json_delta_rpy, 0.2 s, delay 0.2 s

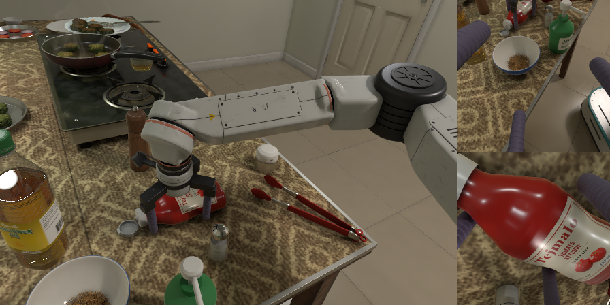R 597 -479 27, 4 -17 -98, 58 -80 16, 116. L 643 -12 240, -22 -89 -39, -97 16 17, 116. Camera 406 -35 553, 16 -79 -60, -96 -26 9

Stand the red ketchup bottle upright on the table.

{"right": {"position": {"x": -0.5, "y": 0.1, "z": -0.7}, "rotation": {"roll": 0.1, "pitch": 0.2, "yaw": -0.1}, "grip": 0.51}}
